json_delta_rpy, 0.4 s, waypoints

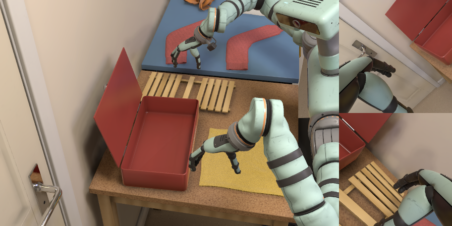R 556 -182 127, 0 0 -100, 100 -3 0, 69, tips 13 -2 105, 18 79 106, 3 80 105. L 381 392 251, 0 0 -100, -100 0 0, 81, tips 13 10 103, 18 -89 104, 3 -90 105. Base. Camera 303 1125 1039, 18 -74 -65, -98 -21 -4

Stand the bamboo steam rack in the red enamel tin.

{"right": {"position": {"x": 0.0, "y": -0.3, "z": -65.5}, "grip": 0.41, "thumb": {"thumb_x": -0.1, "thumb_y": 20.4, "thumb_z": 0.0}, "index": {"index_x": 0.0, "index_y": -18.1, "index_z": 0.0}, "middle": {"middle_x": 0.0, "middle_y": -19.0, "middle_z": 0.1}}, "left": {"position": {"x": 0.1, "y": 0.6, "z": 0.1}, "rotation": {"roll": 0.1, "pitch": -0.3, "yaw": 0.0}}, "base": {"forward": -0.1, "left": 0.0, "turn_left": 0.0}}
